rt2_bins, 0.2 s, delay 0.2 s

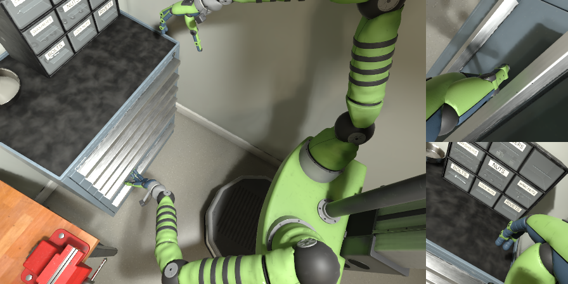R 718 -194 751, 0 0 -100, 100 0 0, 118, tips 15 -28 141, 23 110 144, 6 110 144. L 760 151 217, 93 -29 21, -20 6 98, 0, tips 73 -112 91, 23 -84 123, 5 -85 130. Camera 412 391 1384, 5 -43 -90, -87 -46 17

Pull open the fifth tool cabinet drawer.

0 128 129 128 128 128 128 0 128 128 128 128 128 128 128 128 128 107 129 128 128 128 128 255 128 128 128 128 129 127 128 129 127
